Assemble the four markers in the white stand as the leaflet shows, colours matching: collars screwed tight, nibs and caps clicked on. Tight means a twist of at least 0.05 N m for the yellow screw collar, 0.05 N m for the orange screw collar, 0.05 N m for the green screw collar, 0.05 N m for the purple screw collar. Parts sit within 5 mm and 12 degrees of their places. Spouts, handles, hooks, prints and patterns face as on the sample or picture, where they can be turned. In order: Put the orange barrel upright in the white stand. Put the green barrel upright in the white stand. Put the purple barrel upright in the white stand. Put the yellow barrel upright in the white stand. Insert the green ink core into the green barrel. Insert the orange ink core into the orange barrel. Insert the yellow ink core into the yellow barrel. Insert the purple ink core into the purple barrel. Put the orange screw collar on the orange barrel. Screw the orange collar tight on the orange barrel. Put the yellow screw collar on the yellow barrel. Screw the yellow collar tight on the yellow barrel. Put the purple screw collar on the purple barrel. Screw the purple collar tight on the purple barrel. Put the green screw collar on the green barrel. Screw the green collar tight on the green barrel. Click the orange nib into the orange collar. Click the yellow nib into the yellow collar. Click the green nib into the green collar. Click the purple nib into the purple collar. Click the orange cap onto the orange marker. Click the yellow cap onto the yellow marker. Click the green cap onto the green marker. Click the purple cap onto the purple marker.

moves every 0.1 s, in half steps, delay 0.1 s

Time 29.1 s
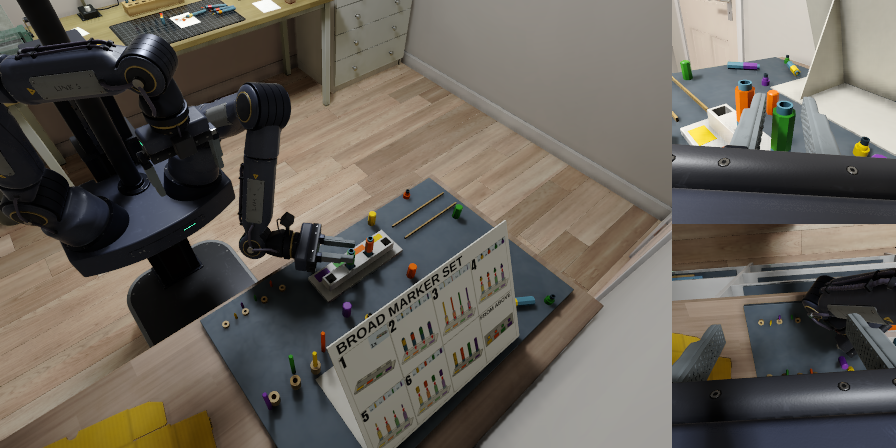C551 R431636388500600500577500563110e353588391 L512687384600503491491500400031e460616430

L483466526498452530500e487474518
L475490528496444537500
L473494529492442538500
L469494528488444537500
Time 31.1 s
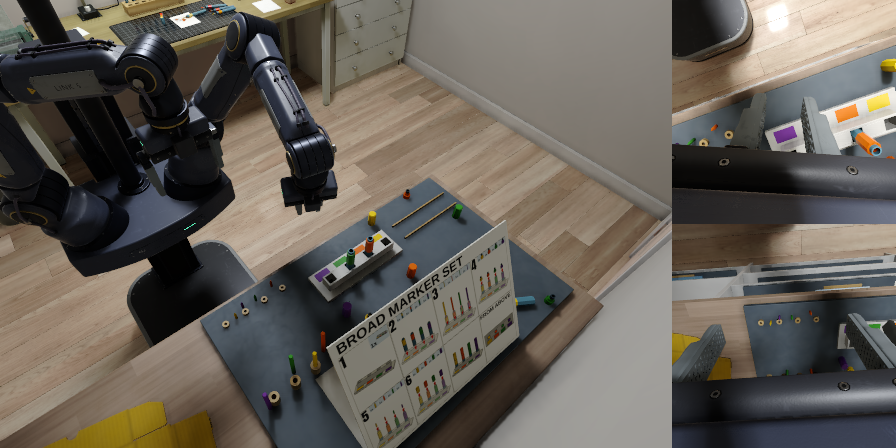C551 R431636389500600500577500563110e353588391 L484673402493597522594499533031e454598460

L483492505470450484500
L487506504478462488500
L490522503488478493500
L494522502495490497500
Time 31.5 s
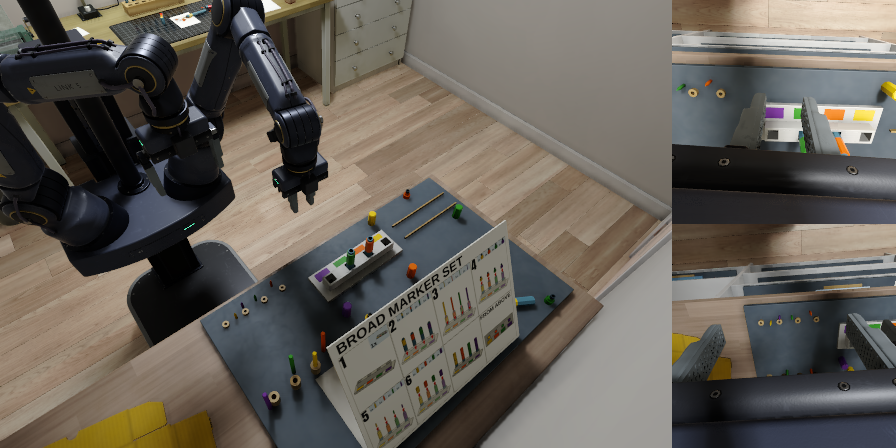C551 R431636389500600500577500563110e354588391 L481673403499600501579500561031e447593469

L498510501499498498500
L498500501
hold
hold
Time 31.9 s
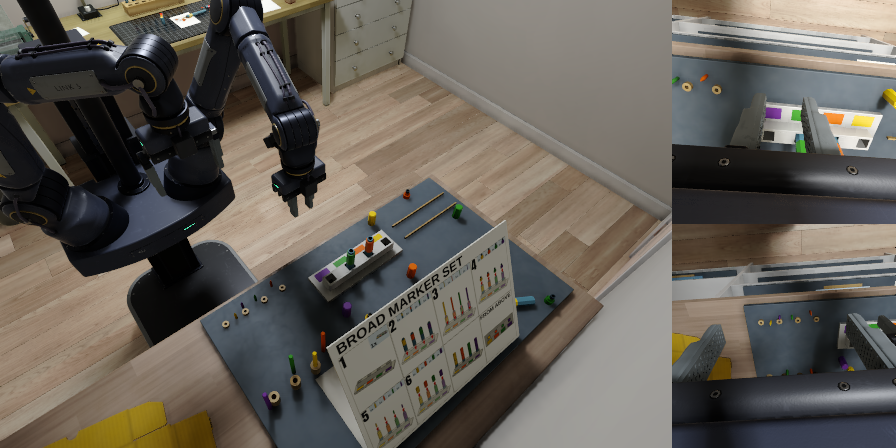C551 R431636388500600500577500563110e354588391 L481675403500600500578500563031e447593470

hold
B500501498
B499506491
B497514480
B496523469
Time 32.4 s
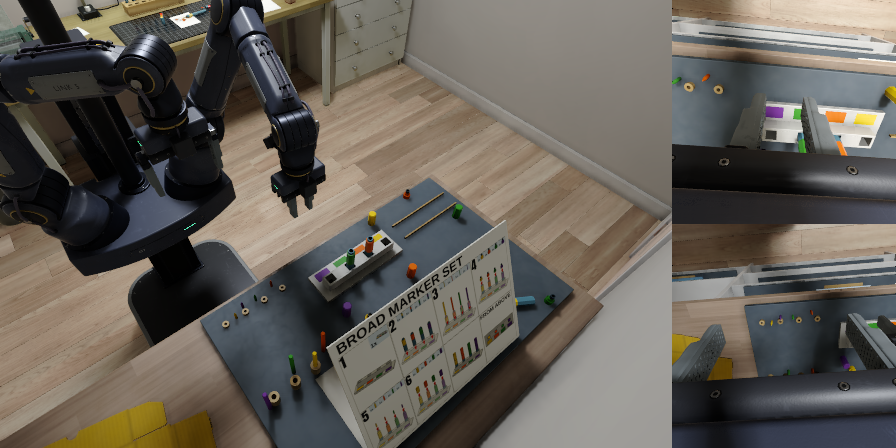C551 R431636388500600500579500561110e354588393 L481675401500600500579500561031e449593469

B495531457
B494539446
B494544439
B494550431
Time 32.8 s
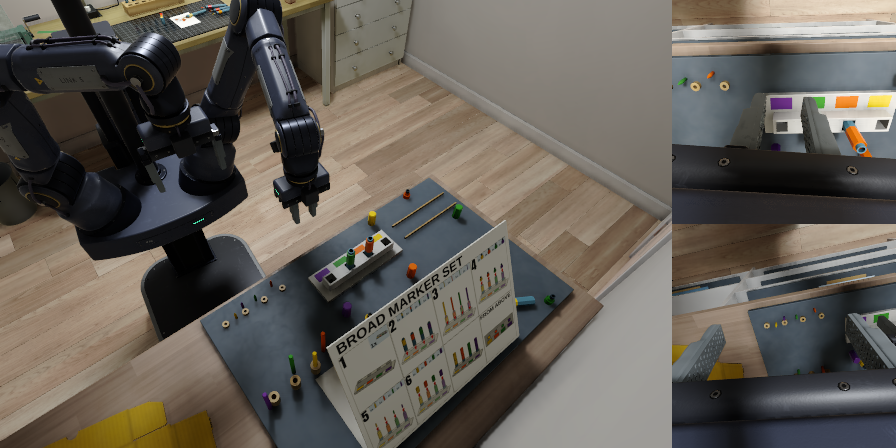C551 R432636390500600500587500549110e356588405 L484675396500600500587500549031e462593467

B493555424
B493558420
B493558420
B493558418
